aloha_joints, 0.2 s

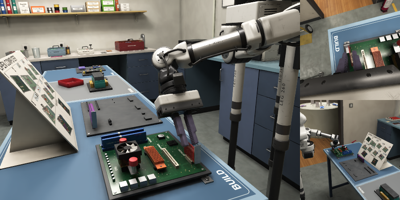R joints -88 107 99 114 110 94 -122, 606 376 67, -7 60 -80, 99 10 -1, 15. Torso joints 640. Base. Camera 805 848 335, -21 -93 -30, -97 23 -5
[-1.540, 1.871, 1.736, 1.990, 1.914, 1.644, -2.125, 0.14, 0.640, 0.000, 0.000, 0.000]

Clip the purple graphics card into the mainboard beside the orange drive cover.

[-1.539, 1.891, 1.709, 1.988, 1.885, 1.659, -2.115, 0.28, 0.640, 0.000, 0.000, 0.000]
